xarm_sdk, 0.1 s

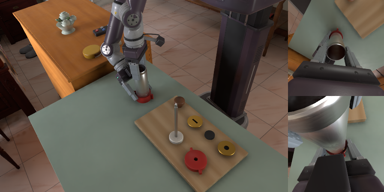R 486 77 805, -18 74 -64, 97 23 -1, 67. L 485 83 922, 0 0 -100, 76 65 0, 54. Base. Camera 739 698 1452, -27 -65 -71, -87 48 -11
right.set_servo_cartesian([485.9, 77.4, 805.4, -179.3, -50.1, 103.0])
right.set_gripper_position(606)
left.set_servo_cartesian([484.6, 83.2, 921.8, -180.0, -0.1, 130.9])
left.set_gripper_position(493)
base.move(0.0, 0.0, 0.0)

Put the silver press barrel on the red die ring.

right.set_servo_cartesian([486.1, 77.0, 805.8, -179.4, -50.1, 103.0])
right.set_gripper_position(521)
left.set_servo_cartesian([484.5, 83.7, 921.2, -180.2, 0.0, 102.4])
left.set_gripper_position(397)
base.move(0.1, -0.2, 0.0)
